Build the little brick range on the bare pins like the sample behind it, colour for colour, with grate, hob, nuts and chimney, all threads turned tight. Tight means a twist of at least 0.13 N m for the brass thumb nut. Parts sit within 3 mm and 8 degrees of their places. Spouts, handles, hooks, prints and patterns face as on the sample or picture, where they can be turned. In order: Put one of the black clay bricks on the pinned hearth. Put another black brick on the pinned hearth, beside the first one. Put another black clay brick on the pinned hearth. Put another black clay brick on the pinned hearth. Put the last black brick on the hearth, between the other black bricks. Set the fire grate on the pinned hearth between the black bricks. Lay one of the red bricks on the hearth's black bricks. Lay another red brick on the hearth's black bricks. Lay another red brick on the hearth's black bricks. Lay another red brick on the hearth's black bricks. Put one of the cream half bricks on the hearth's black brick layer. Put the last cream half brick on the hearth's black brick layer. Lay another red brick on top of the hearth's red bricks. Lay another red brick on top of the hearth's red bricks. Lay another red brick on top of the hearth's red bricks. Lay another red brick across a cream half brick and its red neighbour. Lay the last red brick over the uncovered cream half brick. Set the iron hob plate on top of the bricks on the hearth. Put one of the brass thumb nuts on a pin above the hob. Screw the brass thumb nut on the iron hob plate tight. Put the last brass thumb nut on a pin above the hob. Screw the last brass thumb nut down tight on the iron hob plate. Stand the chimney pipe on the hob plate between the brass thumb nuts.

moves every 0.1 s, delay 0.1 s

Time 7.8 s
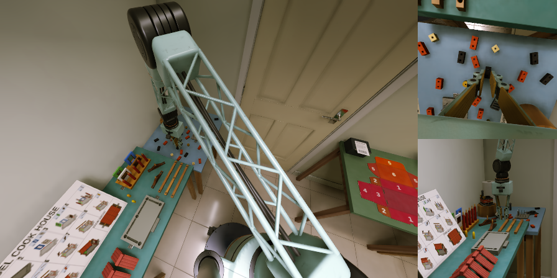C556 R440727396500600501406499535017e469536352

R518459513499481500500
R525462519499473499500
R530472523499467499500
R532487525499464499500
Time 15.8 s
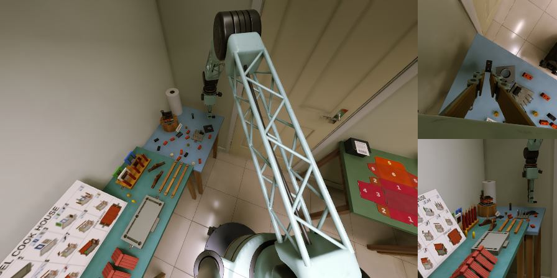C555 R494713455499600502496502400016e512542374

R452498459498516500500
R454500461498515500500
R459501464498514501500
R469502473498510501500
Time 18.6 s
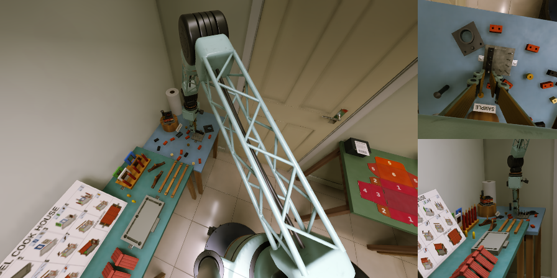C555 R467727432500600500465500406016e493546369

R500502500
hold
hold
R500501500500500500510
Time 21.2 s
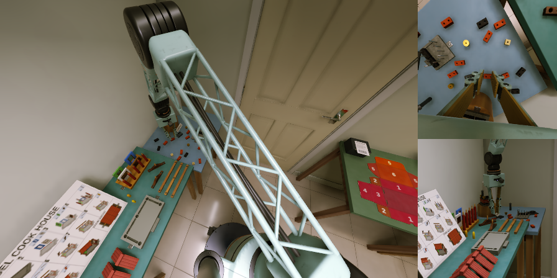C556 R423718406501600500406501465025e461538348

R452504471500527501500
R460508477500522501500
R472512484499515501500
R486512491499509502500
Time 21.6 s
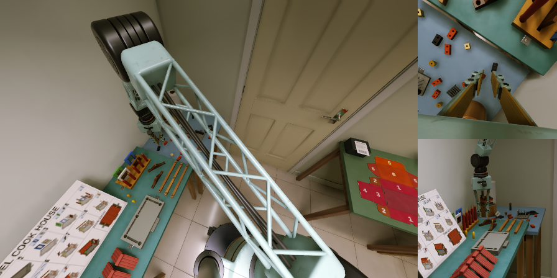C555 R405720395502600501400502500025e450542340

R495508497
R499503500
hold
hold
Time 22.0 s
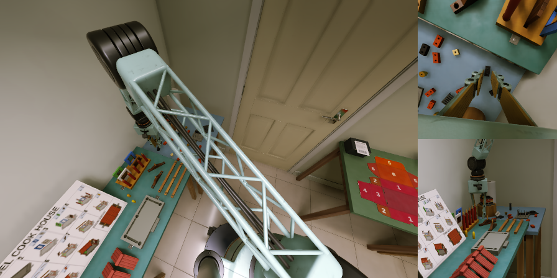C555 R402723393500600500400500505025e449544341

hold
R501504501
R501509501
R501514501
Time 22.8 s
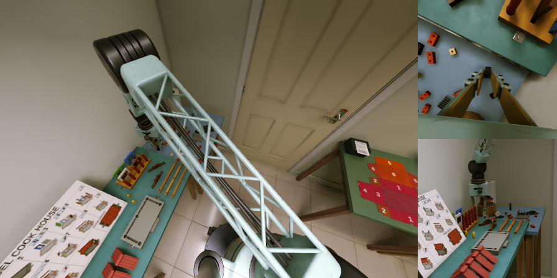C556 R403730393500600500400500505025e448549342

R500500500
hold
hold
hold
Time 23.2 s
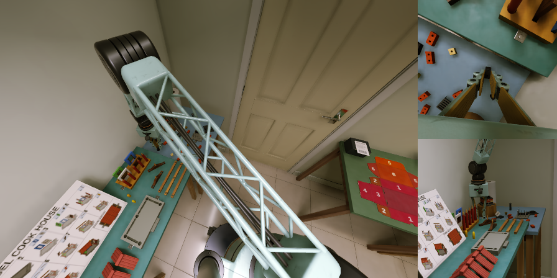C556 R403730393500600500400500505017e448549342

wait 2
R500499500
R502491500500498500500
R507480502500496500500
R520464506500490500500
R535457510500484500500
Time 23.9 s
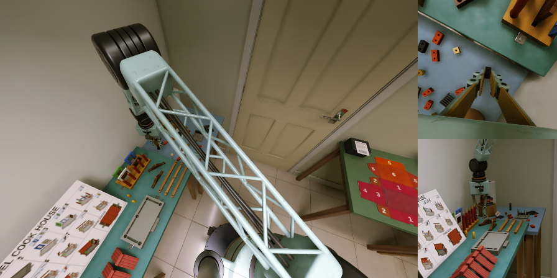C555 R407722394500600501400500498017e452542342

R549463513499477500500
R557478516499472499500
R561493518499469498500
R562498518499469498500
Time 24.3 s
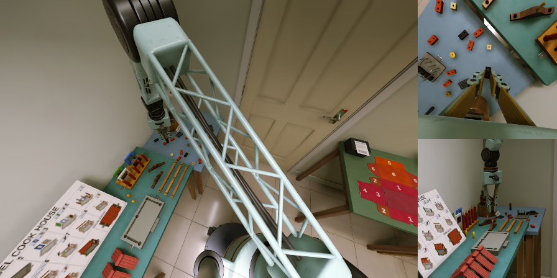C556 R428712401498600500408499461017e467529347

R562500517500470498500
R563501517500470498500
R562500517500470498500
R561500517500470499500
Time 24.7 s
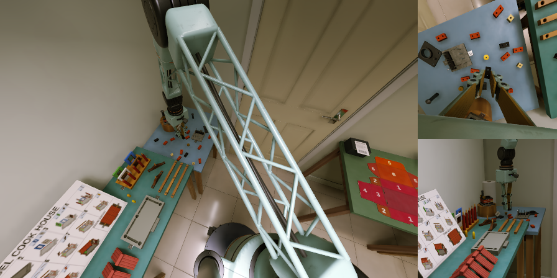C555 R454711408499600500433499425017e483525355

R557504516500472499500
R549509514500476499500
R533514510500484498500
R519515505501491498500
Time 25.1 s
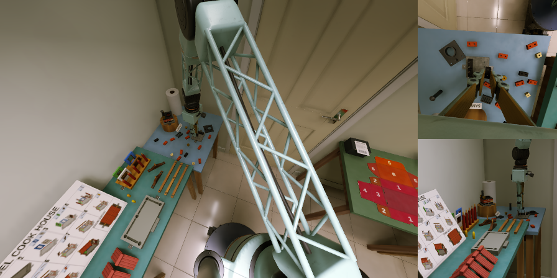C556 R474715413498600499462498407017e496527361

R507511502501496498500
R502506500
hold
hold
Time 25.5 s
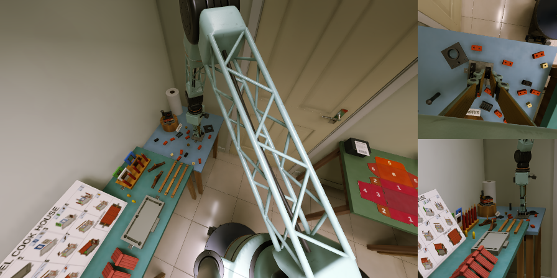C556 R476718414500600500465500406017e497529363

hold
R499502500
R499504501
R499508501
R500510500
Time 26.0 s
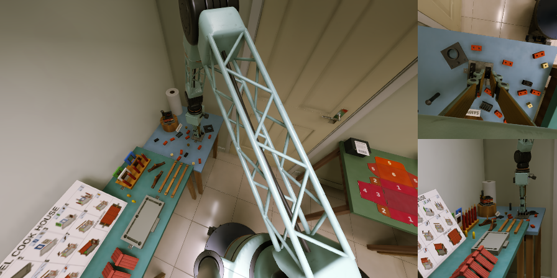C556 R476719414500600500465500406017e496530363

R500516500
R500521500
R500520500
R500513500
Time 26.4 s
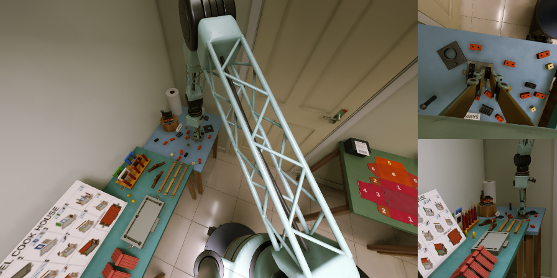C556 R476726414500600499465499406017e495537366

R500505500
hold
hold
R500502500500500500510
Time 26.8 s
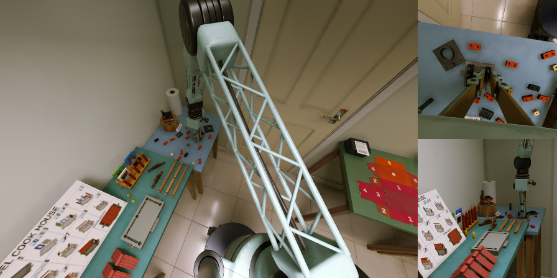C555 R476728414500600500465500406017e495537366

R500502500500500500509
hold
hold
R500498500
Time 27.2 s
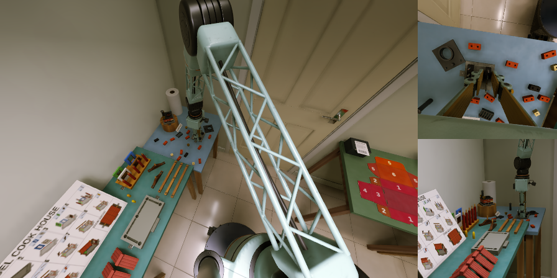C556 R476728414500600500465500406026e495538366

R500497500
R500492499
R500485499500501500500
R499476497500505500500
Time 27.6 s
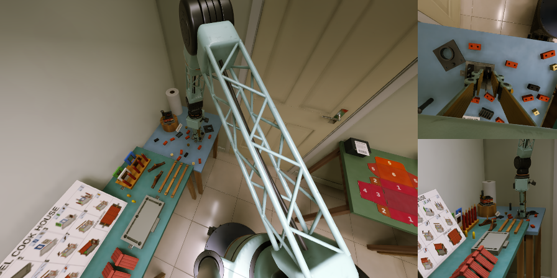C556 R476726414500600500465500406026e495535365

R496471492500513500500
R492475486500522500500
R488487480499532500500
R486497477499538500500
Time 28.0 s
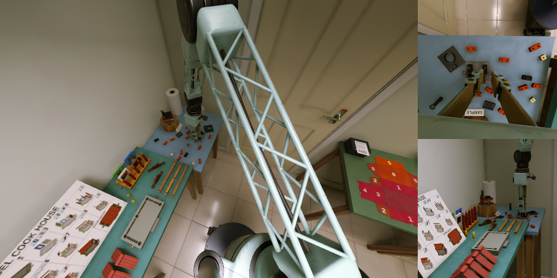C555 R474716410500600501445501417026e494526360

R486501476499540500500
R486499476499540500500
R486500476499539500500
R486500476499539500500
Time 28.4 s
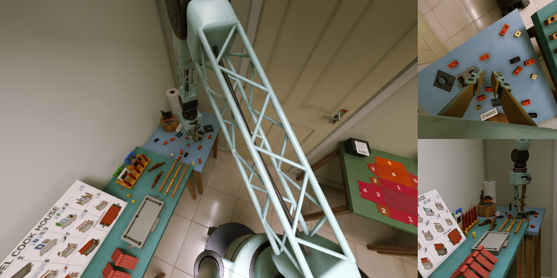C556 R468716400500600501408500460026e488523355

R486500475499540500500
R486502476499539500500
R487507477499538500500
R488512479499534500500
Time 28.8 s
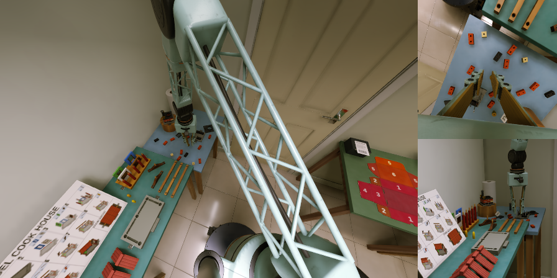C555 R462716390500600501401500516026e481522352

R492515485499525500500
R495514491500515501500
R498510496500507501500
R499505499
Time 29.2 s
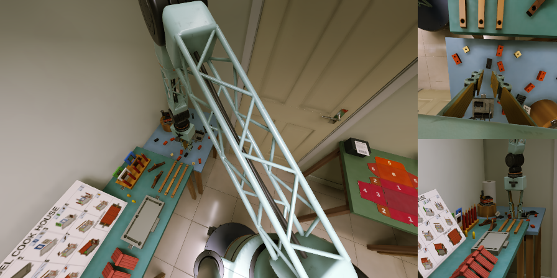C556 R459722384500600500411500546026e478526352

R500501500
hold
hold
hold
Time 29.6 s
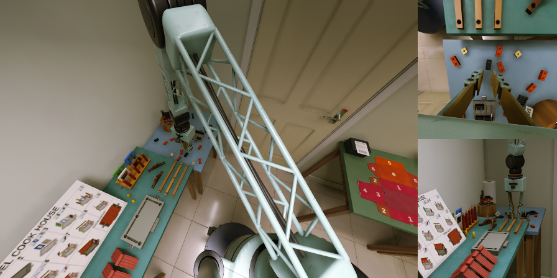C555 R459723384500600500412500547026e478526352

R500505500
R500509500
R500514500
R500514500
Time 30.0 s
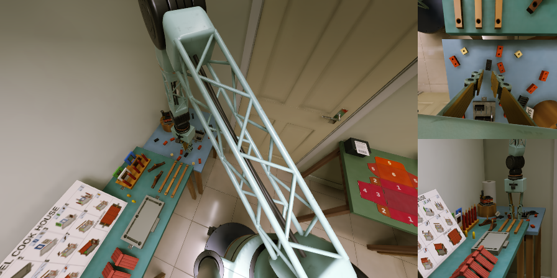C556 R459725384500600500412500547026e477529353

R500511500
R500506500500499500483
R500502500
R500502500500500500500
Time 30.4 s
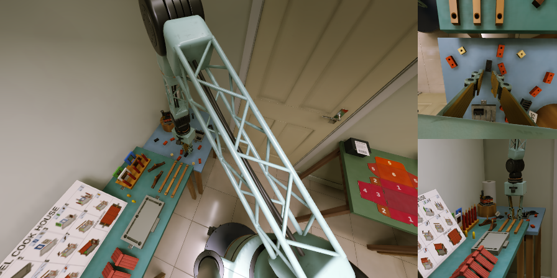C555 R459729384500600500411500546026e476532354

hold
hold
hold
hold
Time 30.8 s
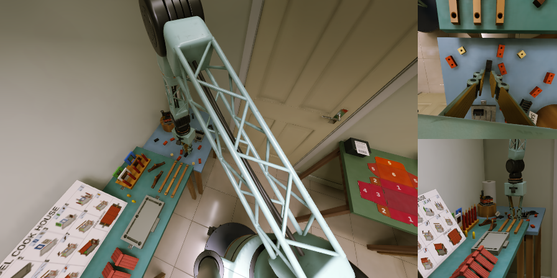C556 R459729384500600500411500546016e476532354

hold
R500499500
R500491501500498500500
R501481504500494500500
R501467510500486500500
R502459517500477500500
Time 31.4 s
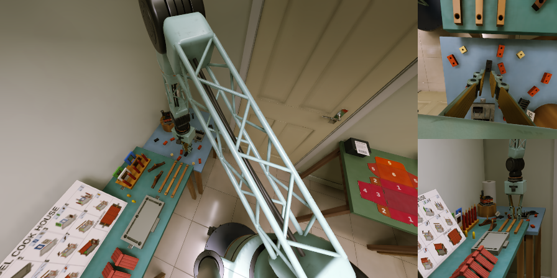C555 R459724385500600500409500541016e479526352

R502465523499469500500
R503479526499464499500
R503493529500461499500
R503498529500460500500
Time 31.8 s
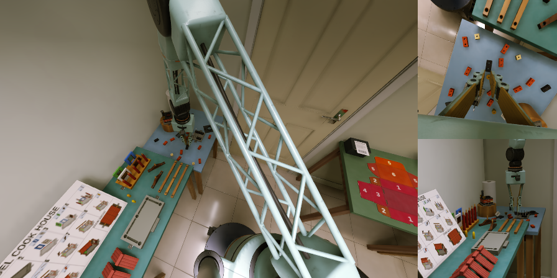C556 R460712395500600499400500496016e484520352

R503500529501461500500
R503501528501461500500
R503500528501461500500
R503501528501461501500
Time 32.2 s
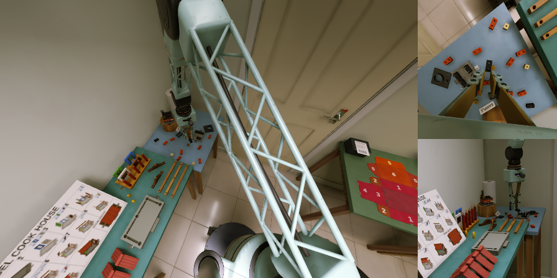C555 R461711407500600499418500442016e487525356

R503501526501463501500
R502500524502467501500
R502501518502476500500
R501502511501485500500
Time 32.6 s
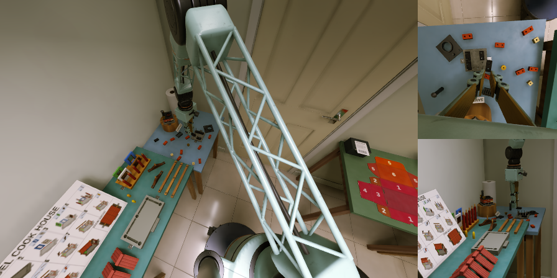C556 R462712417500600499456499410016e490529359

R501503505501492500500
R500503502
hold
hold
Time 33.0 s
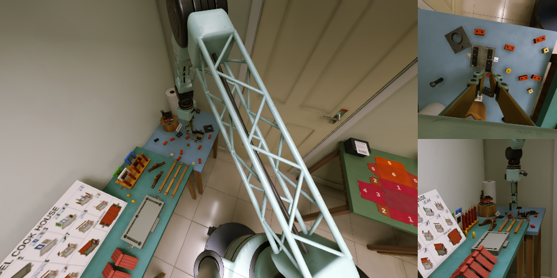C555 R462713419500600500466500406016e490530360

hold
R500501500
R500504500
R500506500
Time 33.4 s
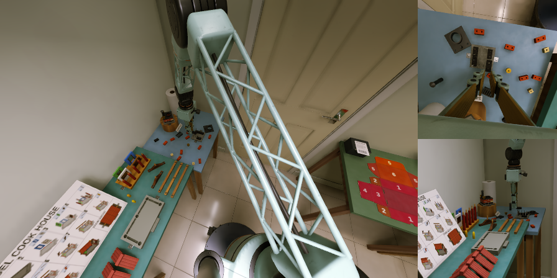C555 R462714419500600500466500406016e489530360

R499507500
hold
R500502500
hold
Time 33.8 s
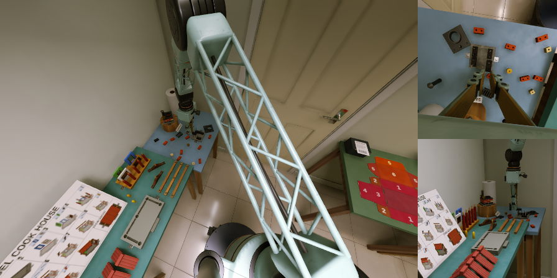C556 R462715419500600500466500406016e489532361

hold
R500503499
R500507499
R499514500
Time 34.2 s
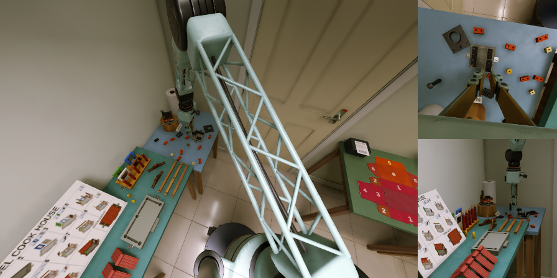C555 R462717419500600500466500406016e489533361

R500518500
R500521500
R500519500
R500516500
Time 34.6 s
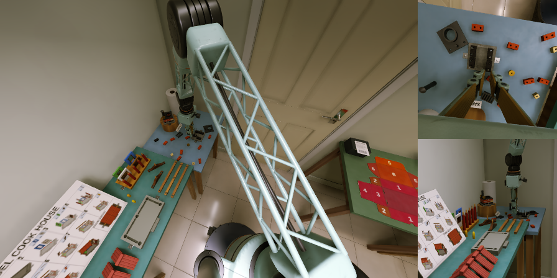C555 R462725419500600499466500406016e488539364

R500510500
R500504500
hold
hold
R500501500500500500510
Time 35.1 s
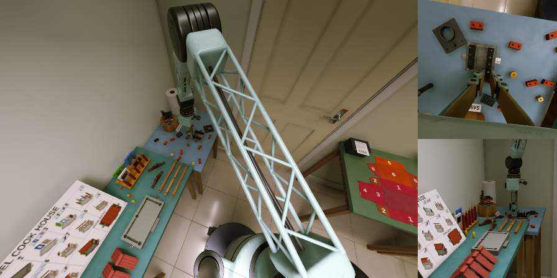C555 R462727419500600500466500406016e487541364

R500501500500500500509
hold
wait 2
R500498500
R500493500
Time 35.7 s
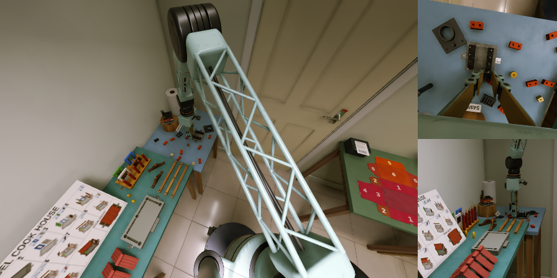C556 R462727419500600500466500406025e487541364

R500484500
R498479500500499500500
R494480499500498500500
R483487498499493500500
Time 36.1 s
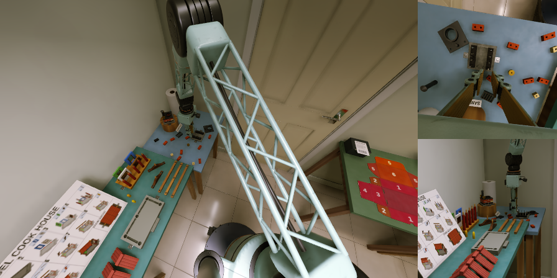C555 R461720419500600500467500406025e488535362

R467494496499486500500
R452498494500479499500
R441501493500474499500
R436501492500472500500
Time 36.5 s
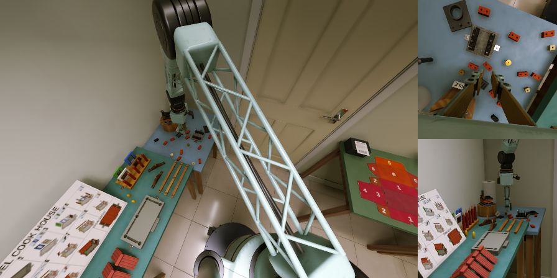C555 R443718417501600500494500400025e477537357

R435501492500472501500
R436500492501472501500
R435500493501472501500
R437503493500472502500
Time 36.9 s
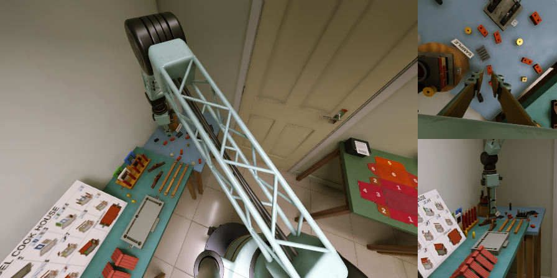C555 R417718413502600500534499406025e461545351

R439504493500474502500
R451508494501478502500
R465513496501485502500
R482513498500492502500
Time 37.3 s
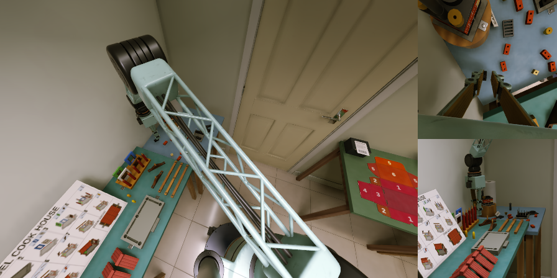C555 R396721411502600500561498421025e450555346

R493509500
R499504500
R501501500501500502500
hold
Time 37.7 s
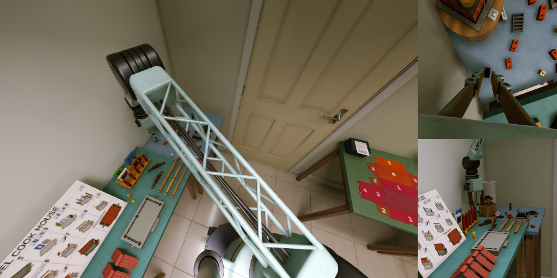C556 R394724410500600500564499423025e449557346

hold
hold
R500506500
R500510500
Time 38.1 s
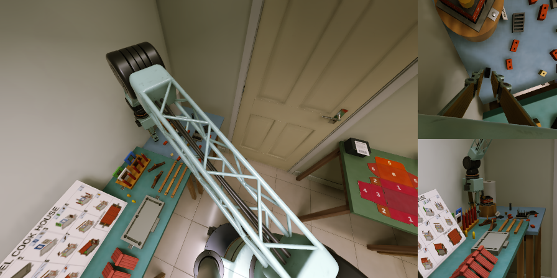C555 R394724411500600500564500423025e449557346

R500514500
R500513501
R500510501
R500507500500501500484
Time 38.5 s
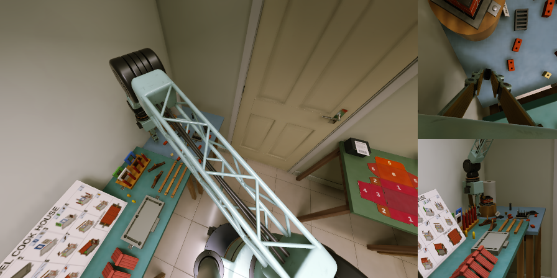C556 R394729411500600500564500423025e449562347

R500503499
hold
hold
hold
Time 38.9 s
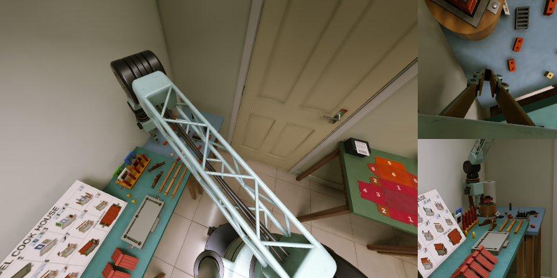C556 R394730410500600500563500422017e448562347

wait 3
R500499500
R502492501500499500500
R506482502500498500500
R518468503500496500500
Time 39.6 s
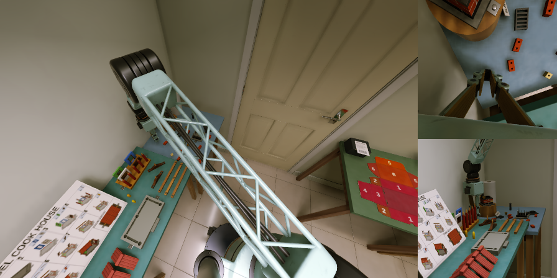C556 R395727411500600500564500423017e449559347

R530460505500494500500
R545464508499492500500
R554477509498490499500
R559491510498488498500
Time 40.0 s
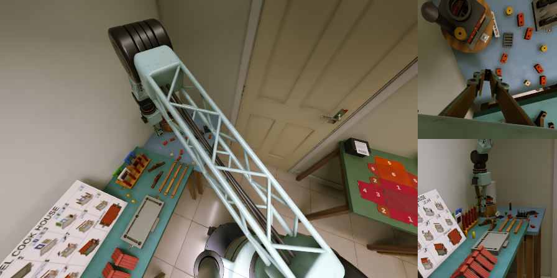C556 R412713413498600501572502431017e460542348

R560497510499488498500
R560500511499488498500
R560501511499488499500
R560500511500488499500
